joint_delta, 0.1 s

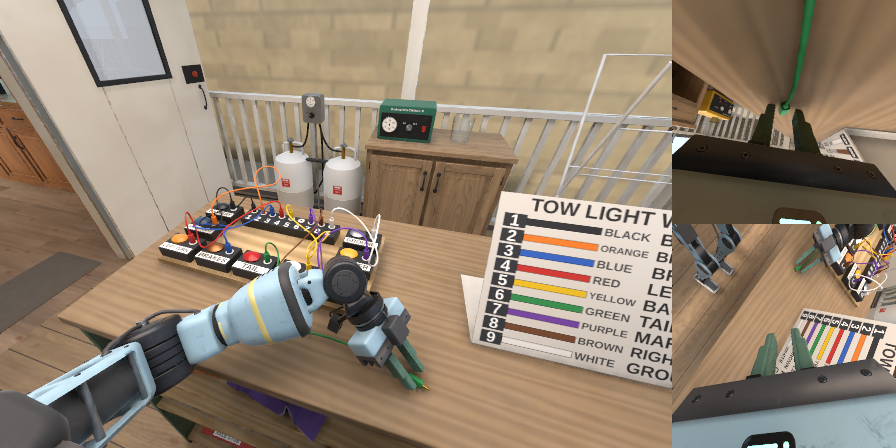R joints 76 75 -25 109 -63 94 74, 421 -347 1112, 10 58 -81, 57 63 52, 21. L joints 71 21 -58 96 86 -75 128, 438 -34 881, -22 -67 -70, 94 -33 2, 26. Torso joints 435. Base. Head 17 35. Camera 182 26 1363, 78 24 -58, 30 -96 0

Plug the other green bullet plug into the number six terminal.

L496499498496497503494500
